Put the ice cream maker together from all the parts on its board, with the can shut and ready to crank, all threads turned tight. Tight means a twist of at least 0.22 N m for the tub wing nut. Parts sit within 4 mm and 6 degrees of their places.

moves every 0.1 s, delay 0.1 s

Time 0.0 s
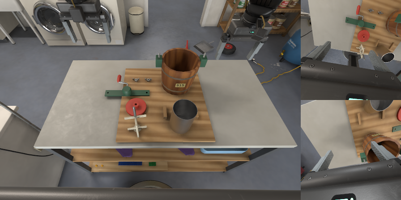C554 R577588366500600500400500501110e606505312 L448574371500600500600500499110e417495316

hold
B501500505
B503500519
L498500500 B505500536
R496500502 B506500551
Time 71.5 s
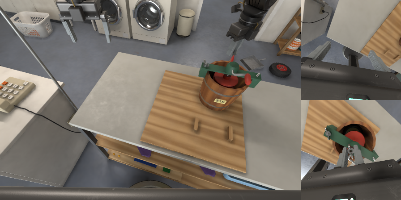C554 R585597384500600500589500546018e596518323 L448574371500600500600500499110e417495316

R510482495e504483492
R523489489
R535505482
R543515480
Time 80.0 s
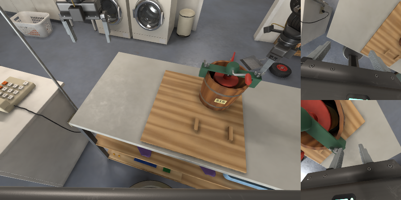C554 R627611374500600500573500569044e616526315 L448574371500600500600500499110e417495316

R488500482500492500500e519499485
R479502493500493500500
R475503503500493500500
R481503505
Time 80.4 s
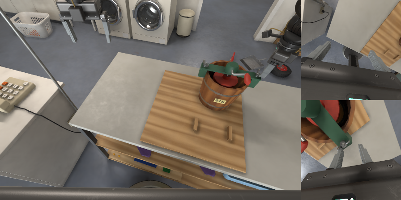C554 R622612369500600501565499576043e623525309 L448573371500600500600500499110e416495316

hold
R498501502
hold
R500500500500500500500
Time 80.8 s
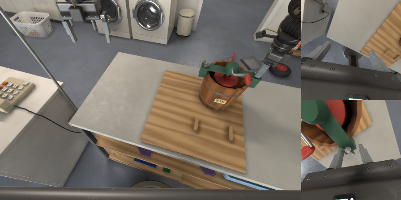C554 R619612370500600500563500578044e622526311 L448574371500600500600500499110e417495316

hold
R498501499500500500486
R496503495
R495504494500500500460
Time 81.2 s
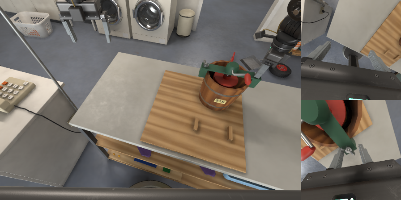C554 R618613370500600500563500578038e622526311 L448574371500600500600500499110e417495316

R498502496500500500469
hold
hold
R500501499500511500500
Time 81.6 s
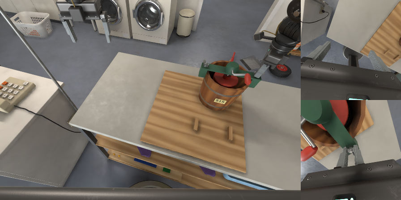C554 R617613369500600500563500578017e623526310 L448574371500600500600500499110e417495316

R500501499500529500500
R500501499500544500500
R500501499500549500500
R500501499500550500500
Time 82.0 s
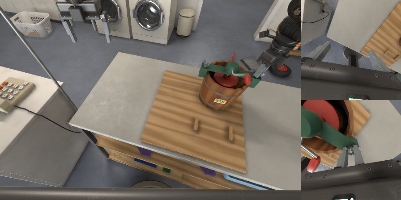C554 R617613369500600500590499544017e624527310 L448574371500600500600500499110e417495316

R500501499500551501500e500502501
R500501499500551501500
R500501499500550500500e499499501
R499501499500550500500
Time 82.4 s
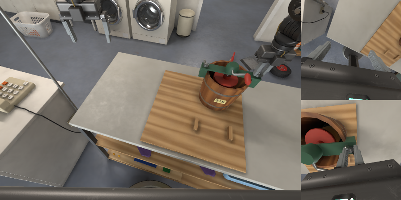C554 R617613369500600500597500476017e624529310 L448574371500600500600500499110e417495316

R499501499500551500500e500500500
R499501499500541501500
R499501499500523501500e500499500
hold
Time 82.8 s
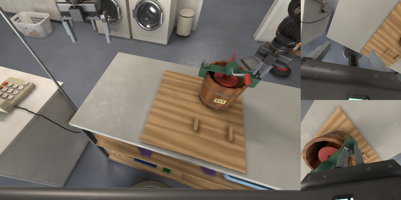C554 R617614369500600500568500426018e624529310 L448574371500600500600500499110e417495316

hold
hold
R500501499499503500522
hold
hold
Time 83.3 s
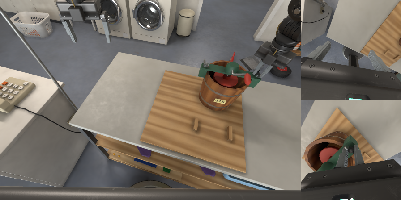C554 R617614369501600500566500425020e624529310 L448574371500600500600500499110e417495316

hold
hold
hold
R499492500
